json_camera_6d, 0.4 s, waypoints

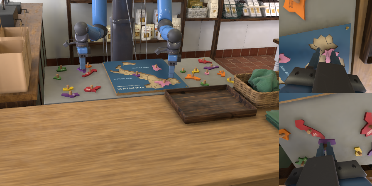R -329 -153 1798, -5 90 43, 30 43 -85, 11. L 181 -108 1767, -3 90 44, -10 44 -89, 37. Base. Camera 719, 4 -90 -44
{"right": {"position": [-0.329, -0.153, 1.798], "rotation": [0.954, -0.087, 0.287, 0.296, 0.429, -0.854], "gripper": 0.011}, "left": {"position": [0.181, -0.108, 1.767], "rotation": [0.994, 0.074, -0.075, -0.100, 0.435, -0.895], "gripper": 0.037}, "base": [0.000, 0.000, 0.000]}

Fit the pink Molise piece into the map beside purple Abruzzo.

{"right": {"position": [-0.191, -0.132, 1.766], "rotation": [0.994, 0.083, -0.077, -0.106, 0.434, -0.895], "gripper": 0.000}, "left": {"position": [0.258, -0.129, 1.816], "rotation": [0.994, 0.073, -0.075, -0.100, 0.436, -0.894], "gripper": 0.037}, "base": [0.000, 0.000, 0.000]}
